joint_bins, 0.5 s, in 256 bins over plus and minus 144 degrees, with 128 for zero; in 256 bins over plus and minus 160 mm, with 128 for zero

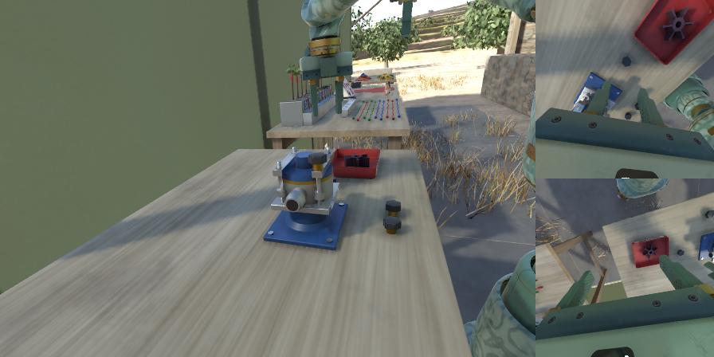R joints 134 53 -97 112 -107 129 -165, 399 -246 369, 0 0 -100, 0 100 0, 110. L joints 110 7 -106 65 -103 100 -41, 560 31 206, -1 0 -100, -91 -42 1, 45. Torso joints 321. Base. Camera 401 707 309, 42 -84 -36, -91 -41 -11

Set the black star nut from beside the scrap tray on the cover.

128 128 128 128 128 128 128 255 115 125 128 123 121 120 180 105 128 128 128 128
